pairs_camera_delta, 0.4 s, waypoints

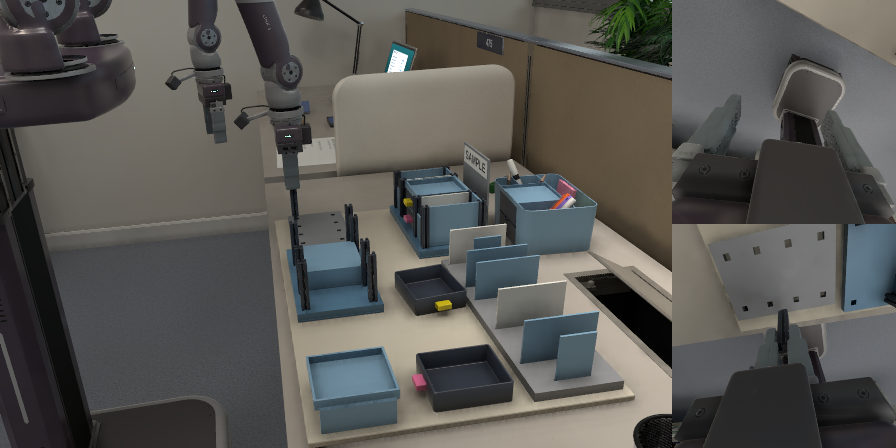R -90 -87 1268, 6 92 39, 14 38 -91, 13. L -288 -219 1493, 5 92 38, 36 34 -87, 94. Base. Camera 534, -5 -92 -39

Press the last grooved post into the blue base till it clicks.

R: position x=+2 y=+29 z=-84 rotation rx=-0.4 ry=+0.0 rz=+0.1 grip=-13 | L: position x=+0 y=+0 z=+0 rotation rx=+0.1 ry=+0.0 rz=+0.0
